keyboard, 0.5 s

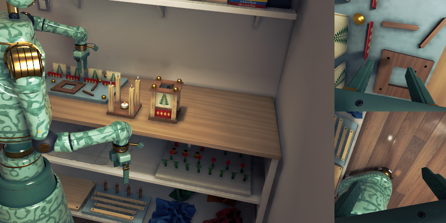R -145 904 1128, 0 100 0, 46 0 -89, 110. L -456 717 1831, 1 100 0, -24 0 -97, 58. Base. Camera 1625, 3 47 88, 100 -6 0

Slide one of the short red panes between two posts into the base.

L> a77 f35 w71 e1
